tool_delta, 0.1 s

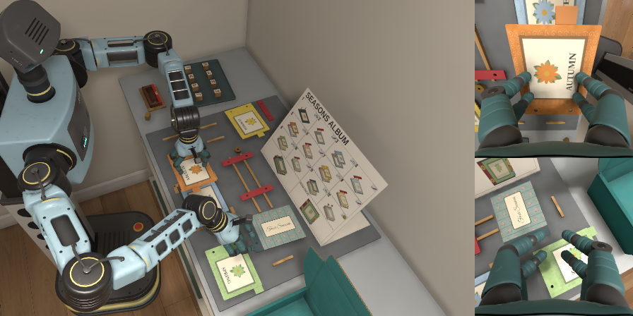R 64 1023 484, 57 82 -2, -3 0 -100, 23, tips 19 -20 131, 19 19 131, -19 19 131, -19 -19 131. L -116 1031 768, -1 100 0, -91 -1 -40, 64, tips 19 39 131, 19 -41 131, -19 -41 131, -19 39 131. Base. Camera 1132, 3 79 61, 100 -4 0

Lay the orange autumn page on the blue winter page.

R500500500500500500501t500500500i500501500m500500500 L576497501501501499485t500481497i500529495m500529495r500473495 B500500500
